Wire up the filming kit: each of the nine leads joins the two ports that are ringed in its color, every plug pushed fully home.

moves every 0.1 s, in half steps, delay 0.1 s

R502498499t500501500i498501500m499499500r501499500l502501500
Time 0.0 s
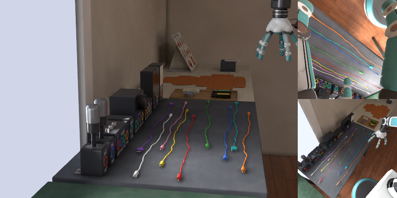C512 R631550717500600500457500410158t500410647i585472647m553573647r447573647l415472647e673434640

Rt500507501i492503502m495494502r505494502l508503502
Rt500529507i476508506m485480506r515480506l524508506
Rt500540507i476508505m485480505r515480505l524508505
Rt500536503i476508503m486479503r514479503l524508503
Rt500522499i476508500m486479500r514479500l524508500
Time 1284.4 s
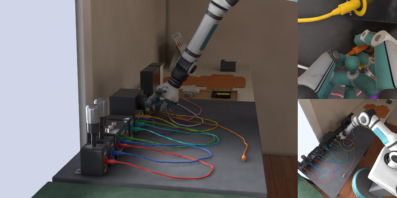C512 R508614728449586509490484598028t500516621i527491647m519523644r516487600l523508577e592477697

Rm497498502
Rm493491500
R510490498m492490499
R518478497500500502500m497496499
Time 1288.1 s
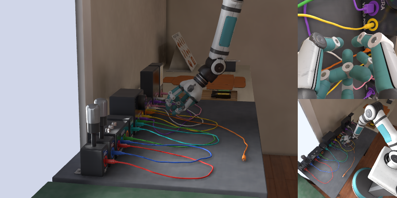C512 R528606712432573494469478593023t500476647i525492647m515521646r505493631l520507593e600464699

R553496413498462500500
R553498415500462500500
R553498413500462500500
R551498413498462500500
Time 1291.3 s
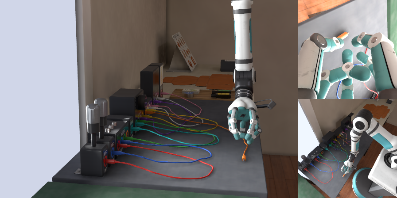C512 R579608620487572432403478496022t500480647i525492647m515521646r506492629l520507593e590461663

Rt500532466r504494487
Rt500526469r501494488
Rt500523472r499494488
Rt500522468r499493488
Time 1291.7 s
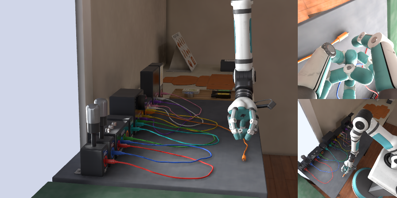C512 R579608620487572432403478496018t500506632i525492647m515521646r514489615l521507589e590461663

Rt500519470r499493487
Rt500518474r499493487
Rt500518474r498493487
Rr499493486
Rt500518473
R502500500t500518472r499492485
R502512491t500517471
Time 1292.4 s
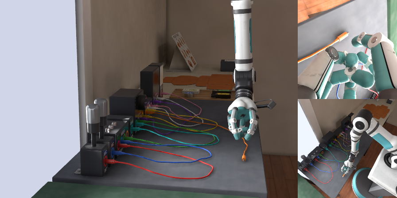C512 R579608620487572432403478496020t500511629i525492647m515521646r514491609l521508585e590461663

R503526483500502500500r498492485
R506538477t500517475
R504542477498502500500t500517475r498493485
R503538483
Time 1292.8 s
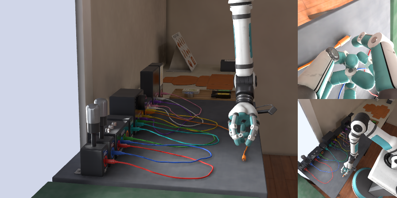C512 R580613616486572432402478497020t500511627i525492647m515521646r514490607l521508584e588466659

R502530491
R504526497t500516473
R502524502
Rt500516473
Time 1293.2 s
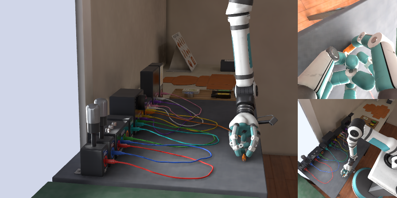C512 R580622614486571431402478497021t500512627i525492647m515521646r514491606l521508583e584476657

R502502502t500516475
hold
hold
R502500502
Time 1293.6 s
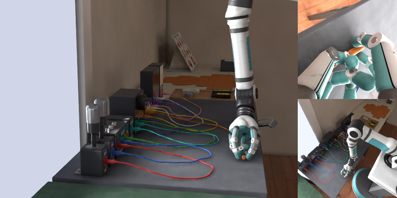C512 R580623614486571431402478497021t500512627i525492647m515521646r514491606l522508582e584476657

Rt500516474
Rt500516473
hold
Rt500515476
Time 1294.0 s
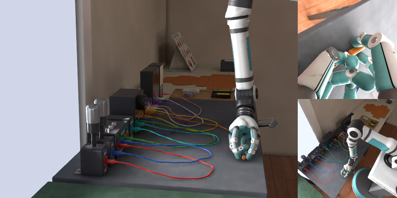C512 R580623614486571431402478497021t500513626i525492647m515521646r514491605l522508582e584476657

Ri490503500m494492500
hold
Rt500515475m495493500
Rt500515474i490504498m495492499
